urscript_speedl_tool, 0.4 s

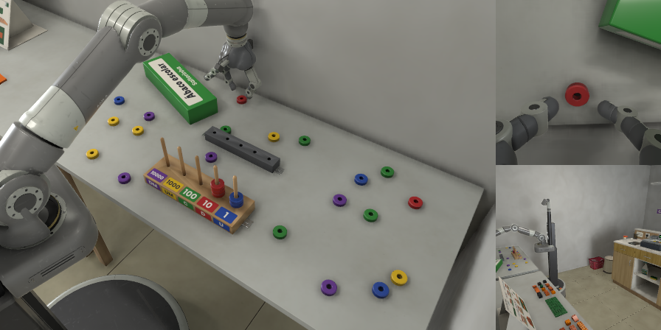R -40 826 1113, 3 100 4, -76 0 65, 46, tips 0 -36 176, 30 122 160, 0 34 178, -30 124 157. Base. Camera 880, -1 73 68, 100 2 0

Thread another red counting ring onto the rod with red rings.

speedl(in_tool([-0.001, -0.001, 0.041, 0.00, 0.00, 0.00]), a=5)
rq_move(178)
set_thumb([0.000, 0.000, 0.000])
set_index([0.000, 0.000, 0.000])
set_middle([0.000, 0.000, 0.000])
set_ring([0.000, 0.000, 0.000])
set_base([0.000, 0.000, 0.000])
